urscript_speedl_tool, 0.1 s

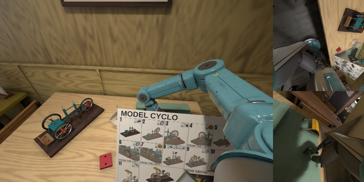R 137 556 383, 0 100 1, 84 1 -54, 15, tips 15 26 125, 15 68 126, 6 44 74. L -496 345 -24, 95 0 31, 0 -100 0, 9, tips 15 -30 124, 15 -64 126, 6 -43 74. Base. Head -36 39. Camera 593, 0 62 78, 100 0 0

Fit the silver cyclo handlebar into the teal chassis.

speedl(in_tool([0.000, 0.000, 0.000, 0.00, 0.00, 0.00]), a=5) # right
rq_move(239) # right
set_thumb([0.000, 0.013, 0.000]) # right
set_index([0.000, -0.010, 0.000]) # right
set_middle([0.000, 0.000, 0.000]) # right
speedl(in_tool([0.000, 0.000, 0.000, 0.00, 0.00, 0.00]), a=5) # left
rq_move(232) # left
set_thumb([0.000, 0.000, 0.000]) # left
set_index([0.000, 0.000, 0.000]) # left
set_middle([0.000, 0.000, 0.000]) # left
set_base([0.000, 0.000, 0.00])
set_head([0.00, 0.00])
